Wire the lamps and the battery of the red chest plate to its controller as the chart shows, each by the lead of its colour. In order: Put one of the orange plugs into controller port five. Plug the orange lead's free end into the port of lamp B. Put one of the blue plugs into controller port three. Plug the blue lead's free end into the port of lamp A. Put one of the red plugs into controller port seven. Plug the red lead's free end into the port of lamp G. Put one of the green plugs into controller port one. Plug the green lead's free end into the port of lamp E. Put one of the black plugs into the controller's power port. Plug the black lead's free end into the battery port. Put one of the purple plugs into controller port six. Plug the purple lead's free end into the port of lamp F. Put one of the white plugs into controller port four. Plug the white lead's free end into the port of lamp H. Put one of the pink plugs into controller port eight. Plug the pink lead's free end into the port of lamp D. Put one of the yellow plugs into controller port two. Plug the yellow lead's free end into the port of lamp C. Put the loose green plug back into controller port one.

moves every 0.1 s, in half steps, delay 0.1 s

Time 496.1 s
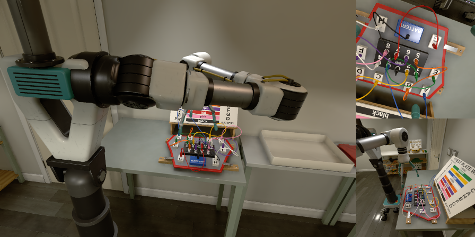C527 R524611450500600500410500543175t500403700i584548700m416548700e572544371

R505478458498538501500
hold
hold
hold
hold
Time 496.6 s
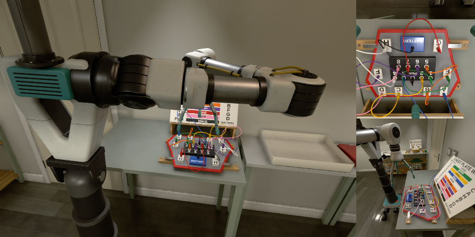C527 R525608444500600500421500561175t500403700i583548700m416548700e573539366

hold
hold
hold
hold
hold
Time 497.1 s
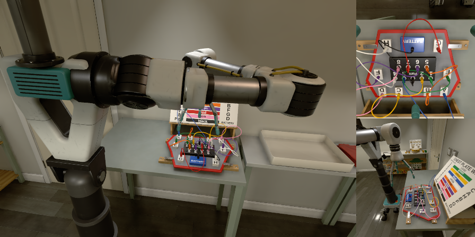C527 R525608444500600500421500561175t500403700i583548700m416548700e573539366

hold
hold
hold
hold
hold
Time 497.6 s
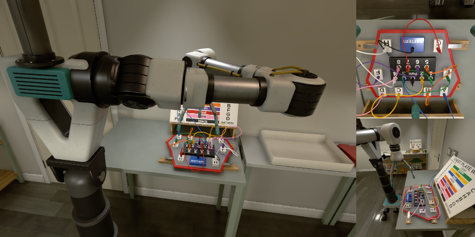C527 R525608444500600500421500561175t500403700i583548700m416548700e573539366

done
